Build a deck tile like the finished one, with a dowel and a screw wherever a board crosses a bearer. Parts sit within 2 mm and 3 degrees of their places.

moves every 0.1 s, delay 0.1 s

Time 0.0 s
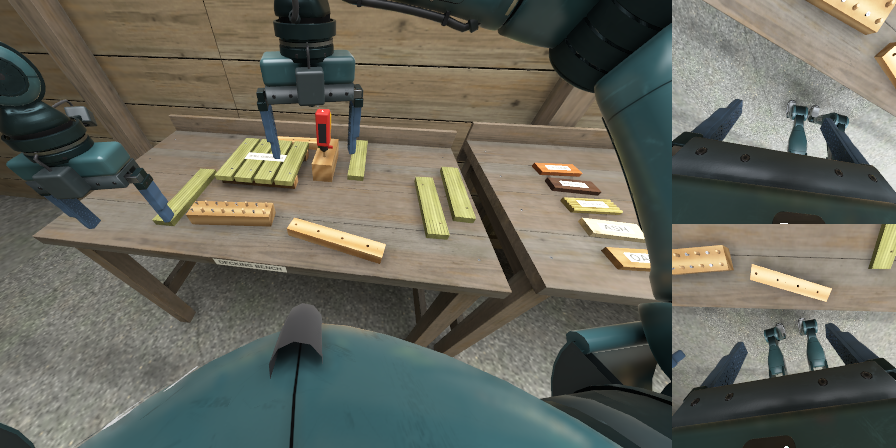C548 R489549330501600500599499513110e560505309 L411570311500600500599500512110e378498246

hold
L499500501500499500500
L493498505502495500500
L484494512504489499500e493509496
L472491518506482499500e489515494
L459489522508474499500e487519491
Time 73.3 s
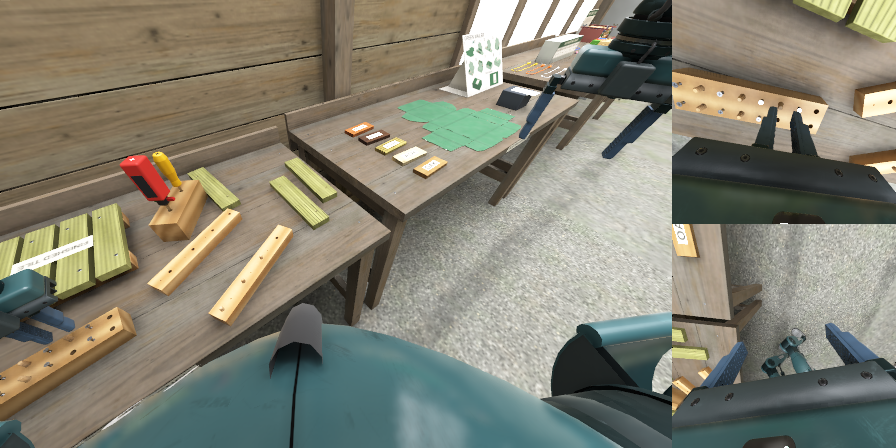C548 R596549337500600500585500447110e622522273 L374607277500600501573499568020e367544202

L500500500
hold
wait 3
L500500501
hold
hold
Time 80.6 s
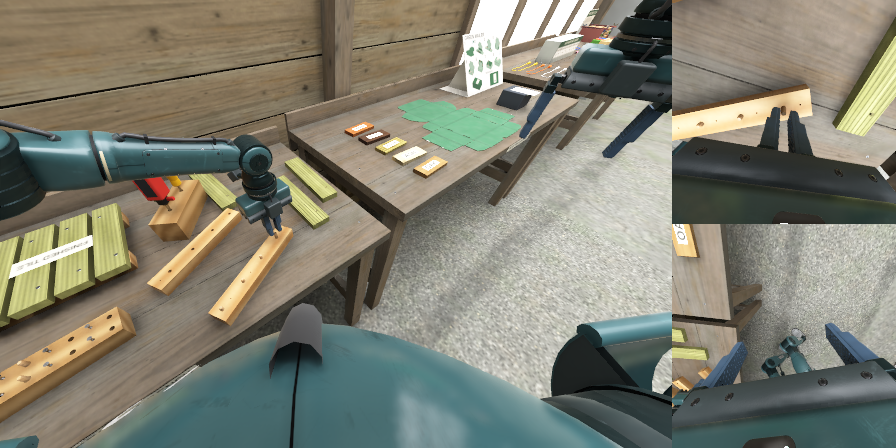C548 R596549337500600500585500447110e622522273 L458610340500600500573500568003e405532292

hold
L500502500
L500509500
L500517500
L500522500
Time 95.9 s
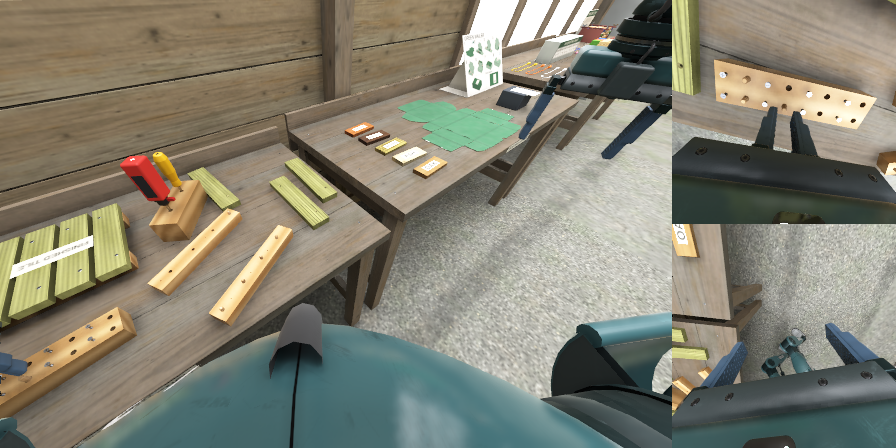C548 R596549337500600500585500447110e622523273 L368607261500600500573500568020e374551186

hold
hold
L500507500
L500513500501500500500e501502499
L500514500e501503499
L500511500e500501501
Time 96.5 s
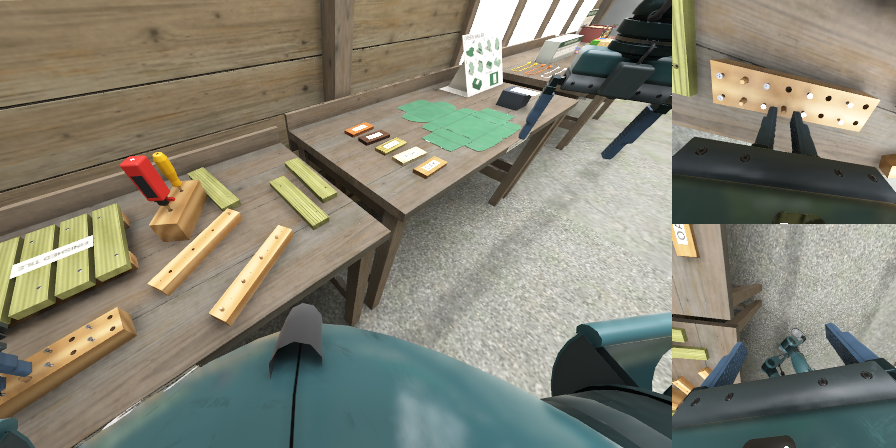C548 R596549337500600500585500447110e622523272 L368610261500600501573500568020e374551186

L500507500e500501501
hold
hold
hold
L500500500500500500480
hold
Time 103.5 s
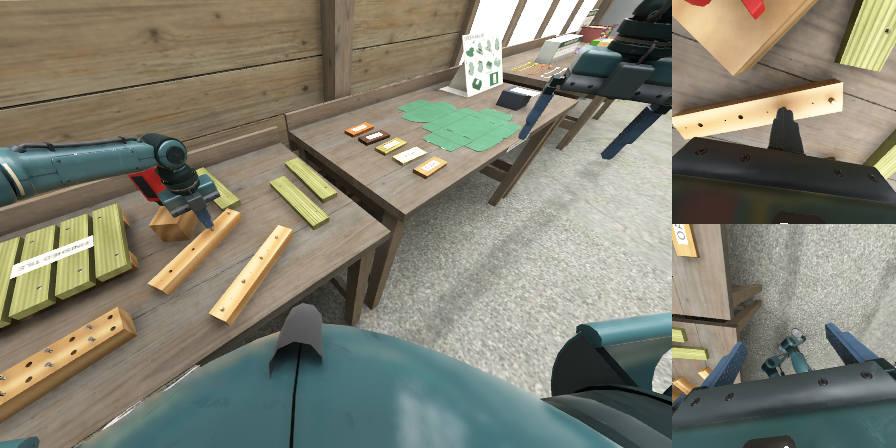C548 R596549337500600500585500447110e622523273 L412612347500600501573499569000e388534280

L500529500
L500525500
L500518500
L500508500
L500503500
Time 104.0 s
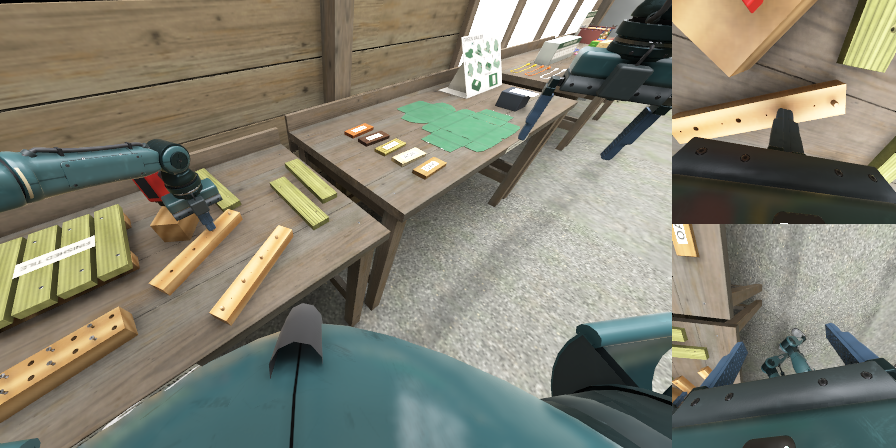C547 R596549337500600500585500447110e622523273 L412615348500600501573499569000e388535281

L500502500
hold
hold
hold
L496496494500500500520
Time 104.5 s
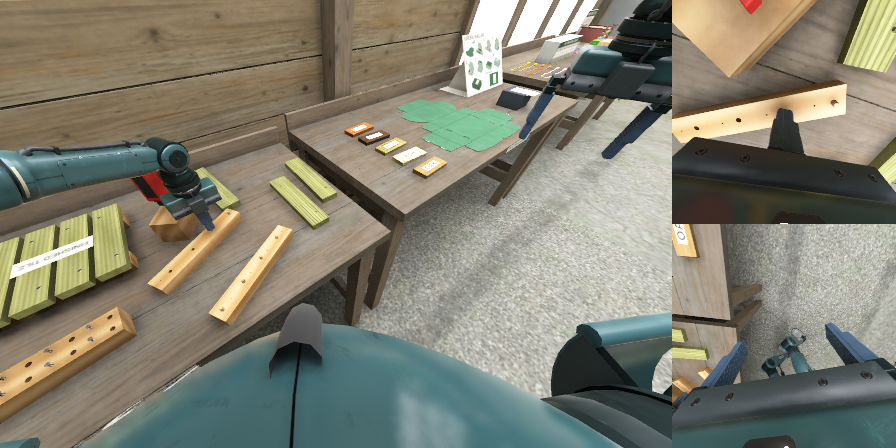C548 R596549337500600500585500447110e622523273 L412614347500600500573500568000e388535281

L491490486
L483489476
L477493467e475492471
L473496460e472491462
L471496456
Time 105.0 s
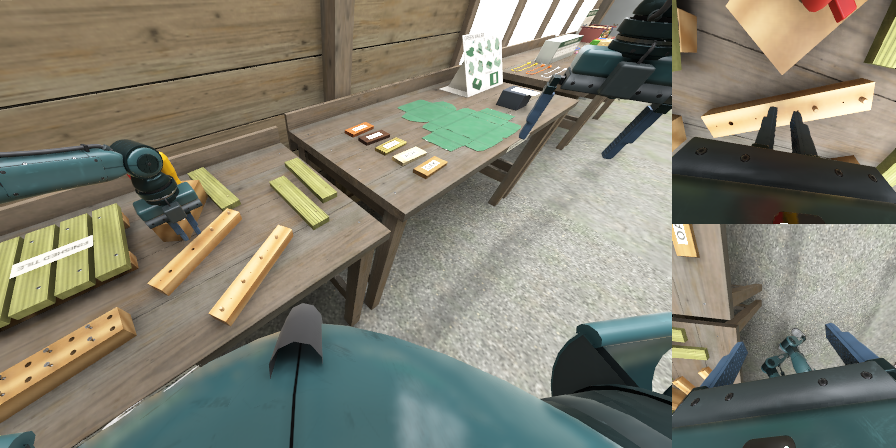C548 R596549337500600500585500447110e622522273 L404610335500600501573500568020e380531271

L469497454499500500500
L469497454
L469497454
L469497454
L469497454
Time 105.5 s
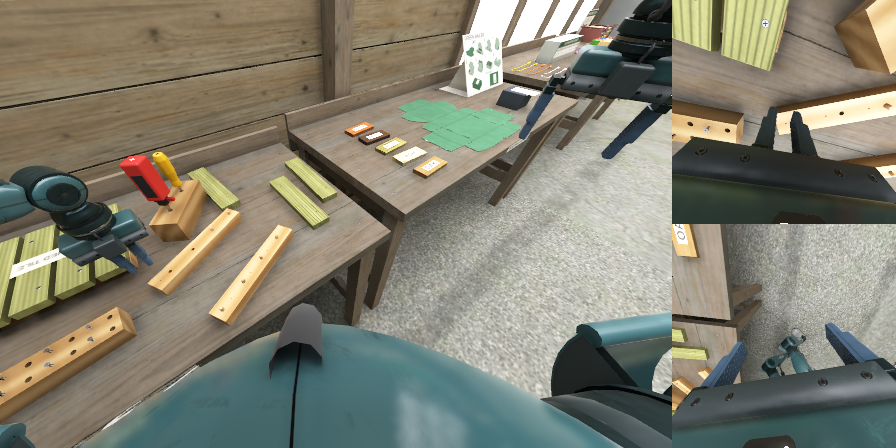C548 R596549337500600500585500447110e622522273 L388608310500600501573499568020e366532244

L470497454
L470497454
L469497454
L469497454
L470497454499500500500e511520452
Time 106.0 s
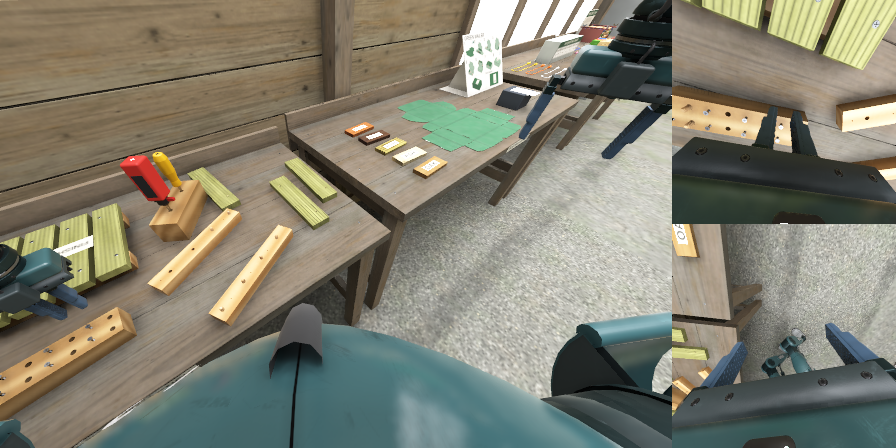C548 R596549337500600500585500447110e622523273 L371607285500600501573499568020e364540214

L470498454e515522454
L471497456
L474499462
L479501468
L484503476
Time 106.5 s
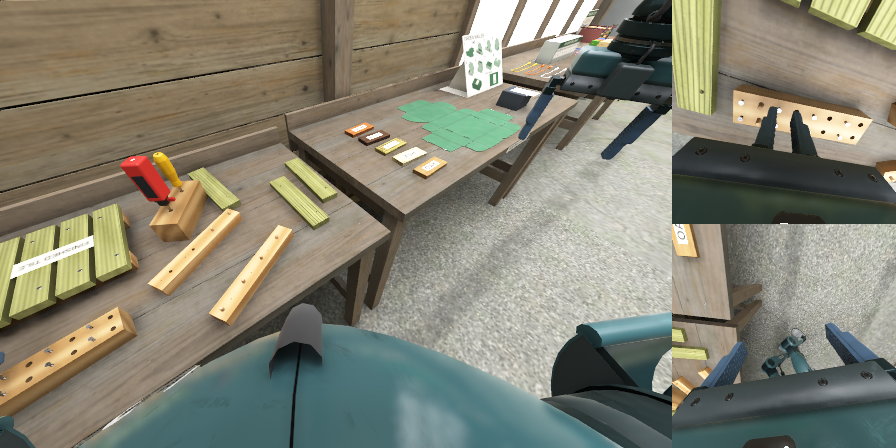C548 R596549337500600500585500447110e622523273 L356605262500600500573500568020e372550190

L489506483
L494505492
hold
L500500500
hold
hold
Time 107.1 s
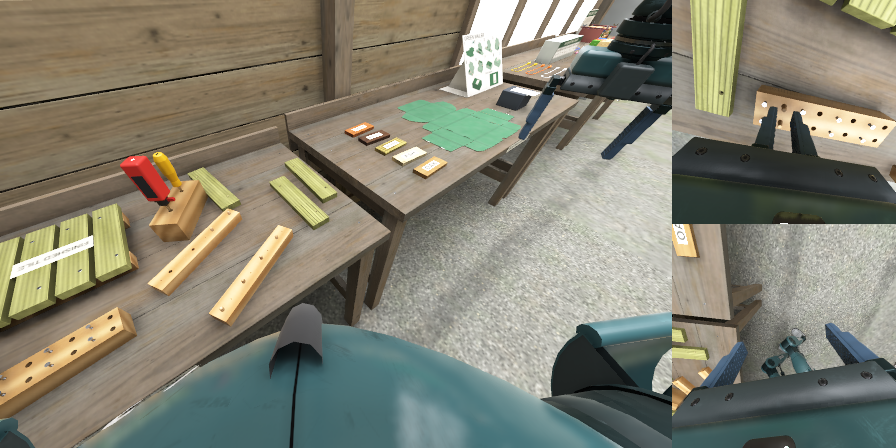C548 R596549337500600500585500447110e622523272 L352607256500600500573500568020e375551185

L500506500
L500513500e501504499
L500514500
L500512500501500500500
L500507500
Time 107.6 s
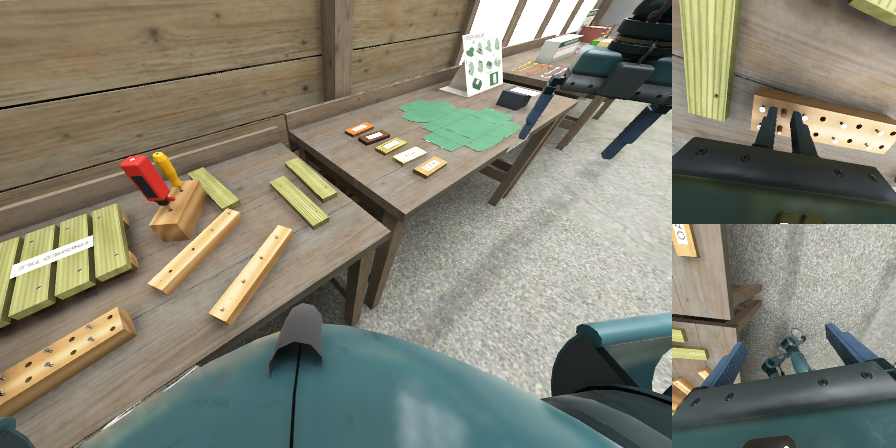C548 R596549337500600500585500447110e622523272 L352612256500600500573500568020e375552185

hold
hold
L500500500500500500480
hold
hold
hold
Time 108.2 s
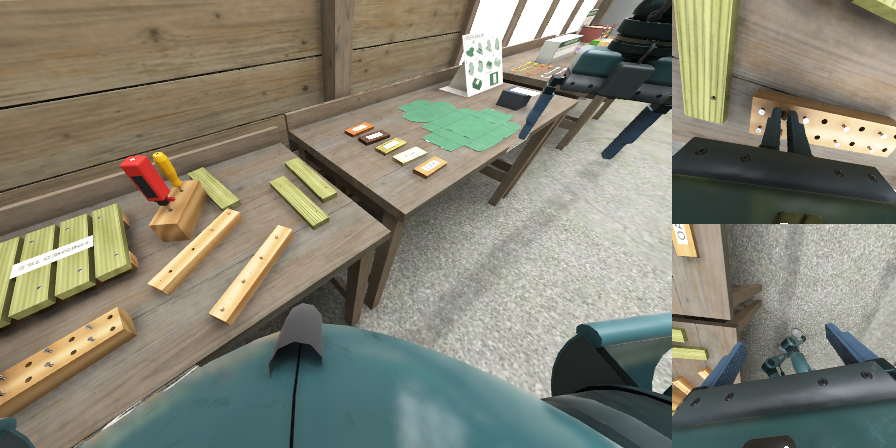C548 R596549337500600500585500447110e622523273 L352613256500600501573500568007e375552185

hold
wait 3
L500488500
L501478504
L507481517
L514490532e486494525
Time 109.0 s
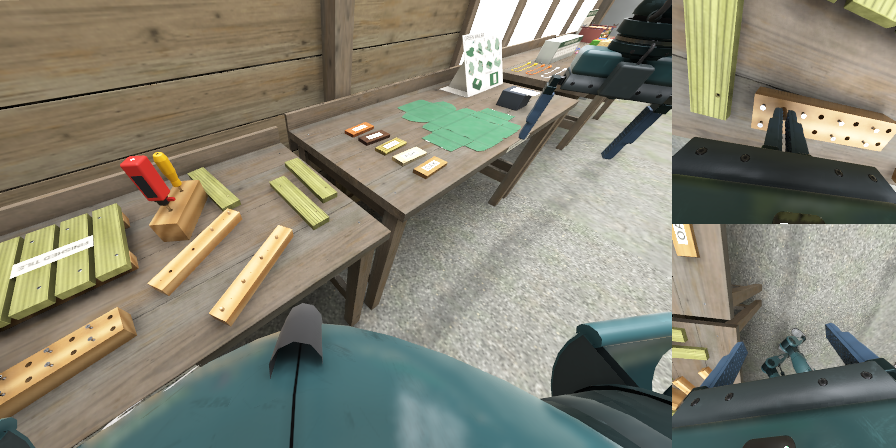C548 R596549337500600500585500447110e622523273 L352608257500600501573500568006e375551185

L519497544e482492536
L521499549
L522500550500500500500
L524501549
L526501548
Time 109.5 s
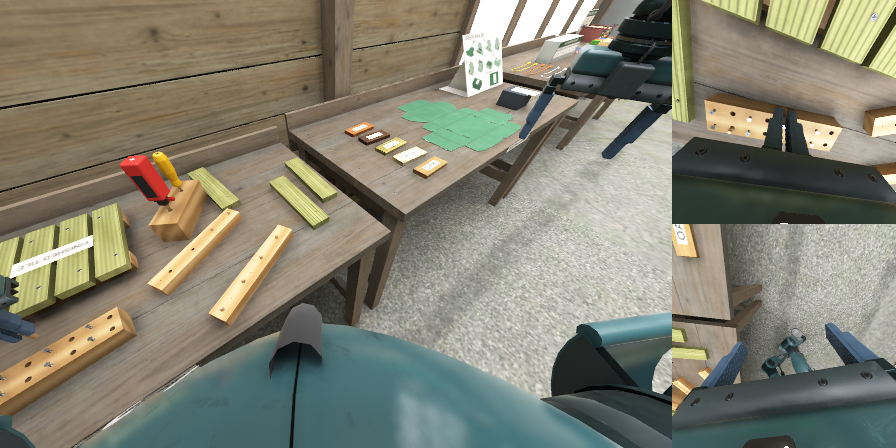C548 R596549337500600500585500447110e622523273 L362606279500600500573500568006e366544205

L528501547
L531501545
L533501543
L536500542e508485551
L538500540e511485548
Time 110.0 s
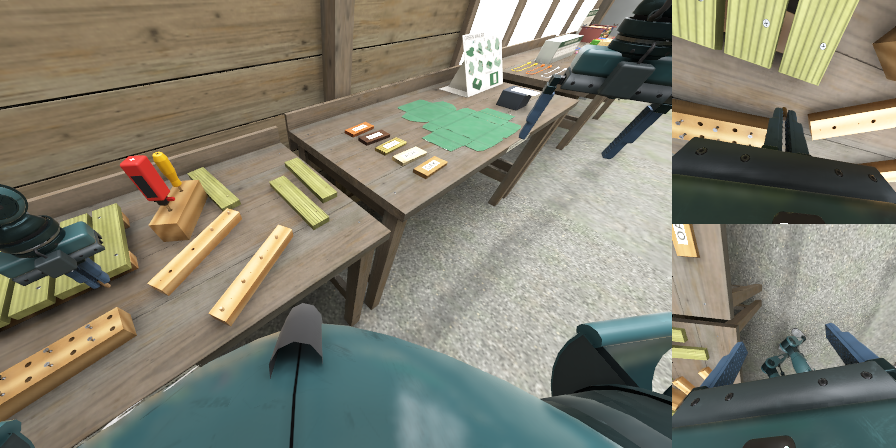C548 R596549337500600500585500447110e622522273 L380606306500600500573500568006e365532239

L539500538e515488548
L540501536
L536502532
L531503527
L523505520
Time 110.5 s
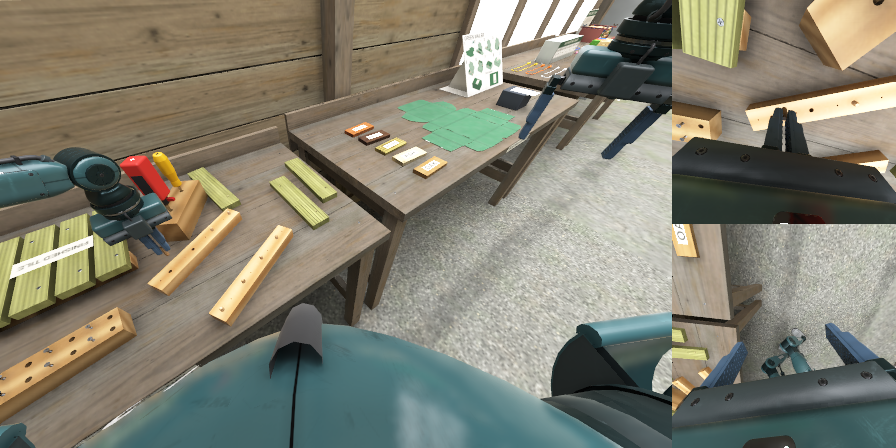C548 R596549337500600500585500447110e622523272 L399607324500600499573500568006e372529258

L515507514
L508506507
hold
hold
hold
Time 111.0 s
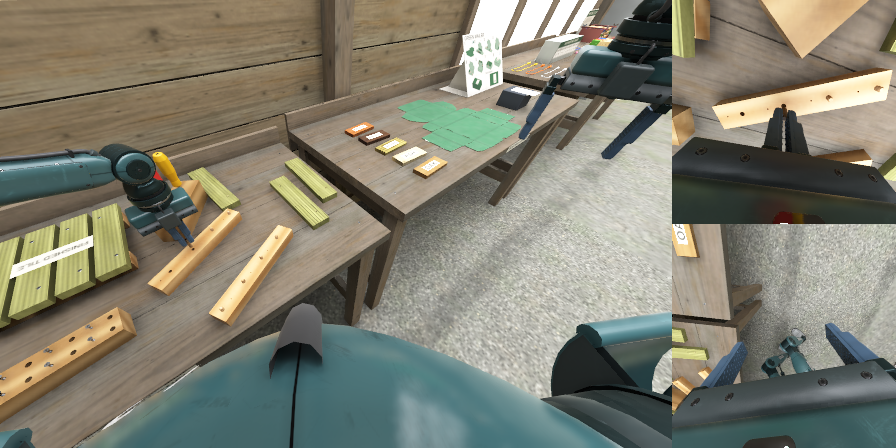C548 R596549337500600500585500447110e622523272 L406610331500600500573500568006e377530267

hold
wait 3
L500503500
L500506500
L500508500
L499509500
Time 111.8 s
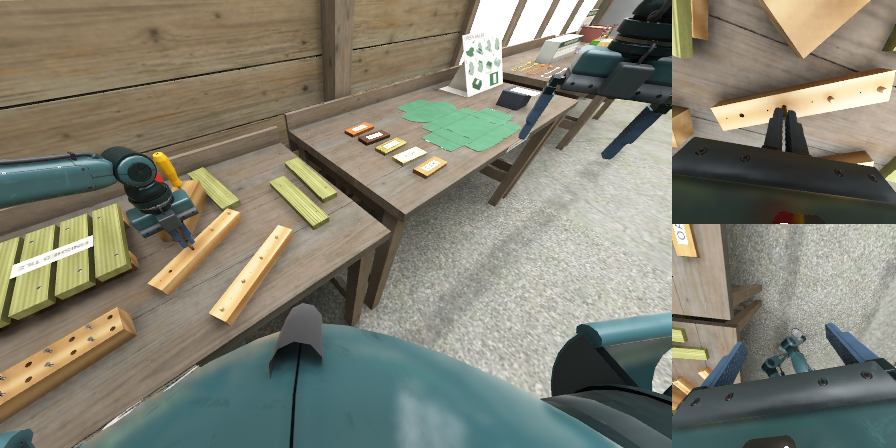C548 R596549337500600500585500447110e622523273 L406611331500600500573500568006e377530267

L499512499
L499514499e502502503
L499512498
L499510498
hold
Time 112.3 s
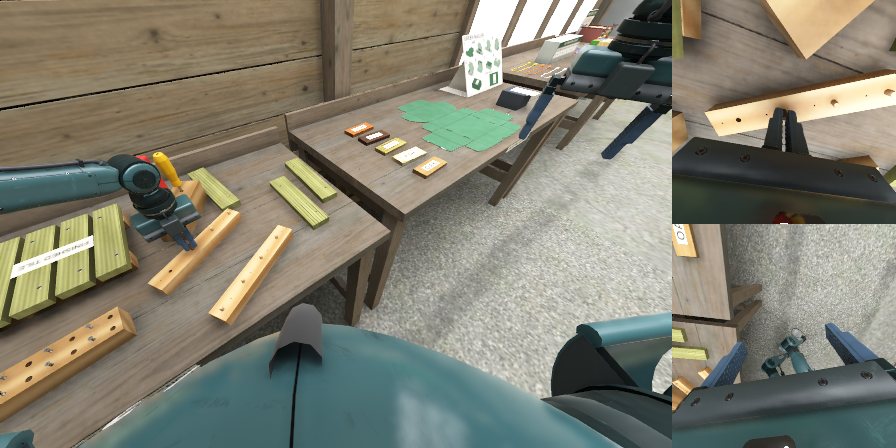C548 R596549337500600500585500447110e622523273 L406614331500600501573499568006e377531268

hold
L499505499499500500510
L500501500499500500508
L500494500
L500485500
L500488500
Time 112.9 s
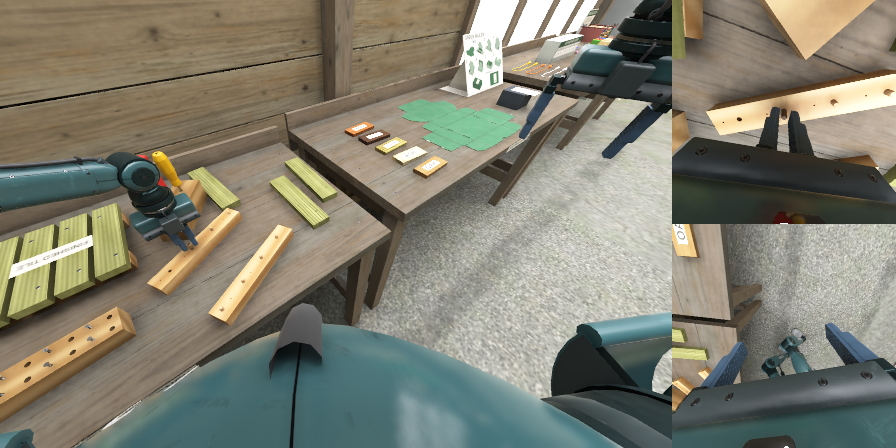C548 R596549337500600500585500447110e622522272 L406612331500600500573500568014e377531267

hold
hold
hold
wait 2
L500500500500500500486
hold
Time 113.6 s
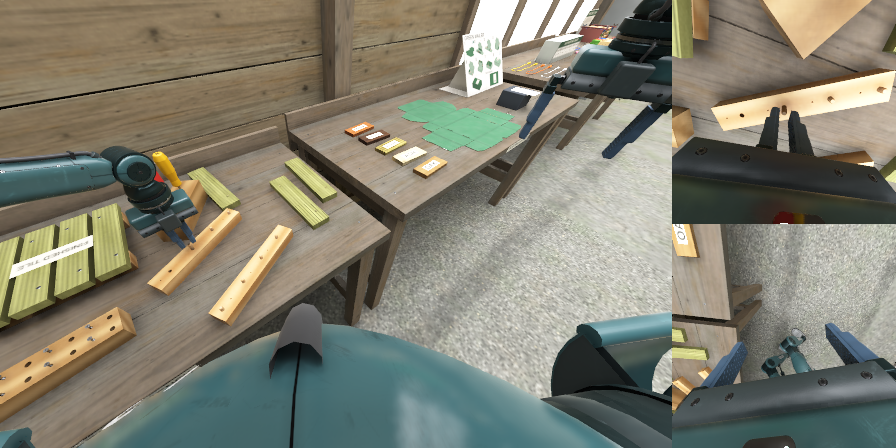C548 R596549337500600500585500447110e622522273 L406611331500600500573500568014e377530267

hold
hold
L500505500
L500513500
L500520500
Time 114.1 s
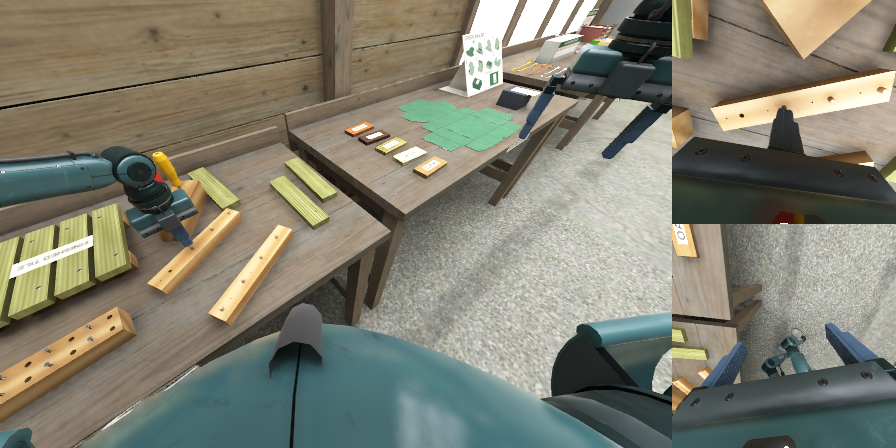C548 R596549337500600500585500447110e622522273 L406611331500600500573500568000e377530267

L500526500
L500527500
L500524499
L500517499
L500507499
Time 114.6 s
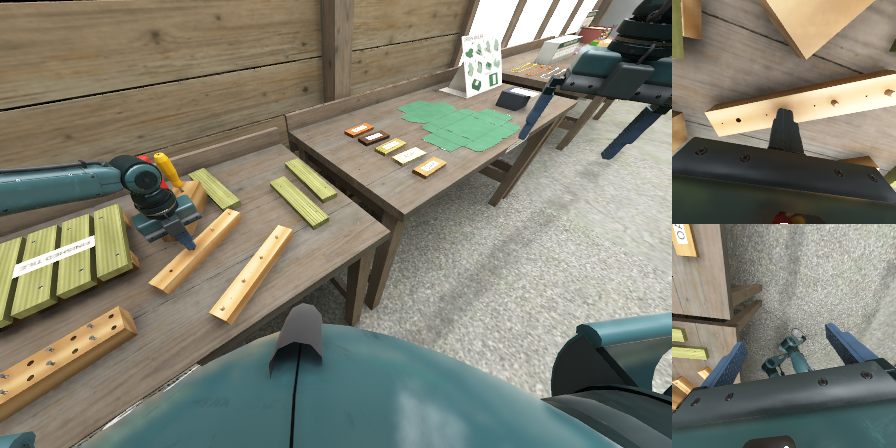C547 R596549338500600501585501447110e622523273 L406615332500600501573500568000e377532269

L500502500
L500502500
hold
hold
hold
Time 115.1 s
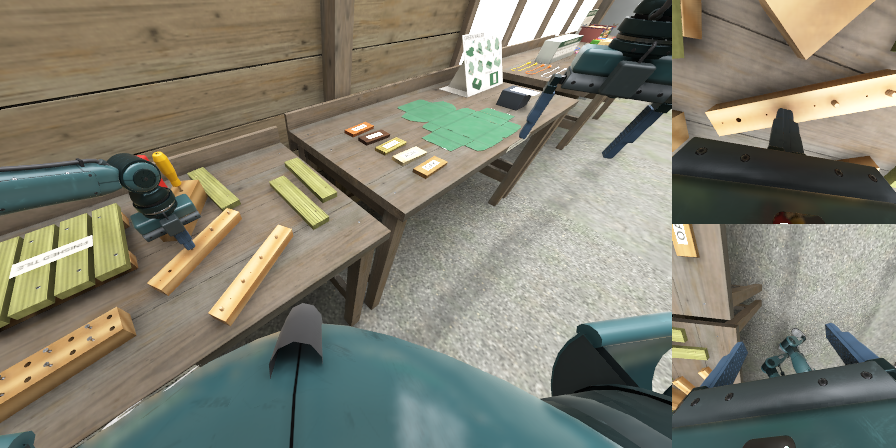C548 R596549337500600500585500447110e622522273 L406614331500600500573500568000e377532267

L495495495500500500520e496494493
L489490488e491492485
L480489479e485496475
L471493470e481499465
L466495465
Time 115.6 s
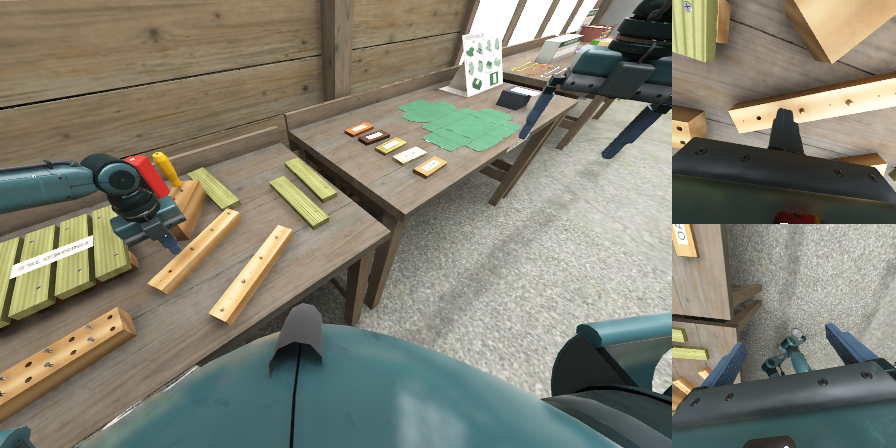C548 R596549337500600500585500447110e622523273 L400611324500600500573500568000e373530261

L464496462
L464497460
L465497459
L468497458
L470496457
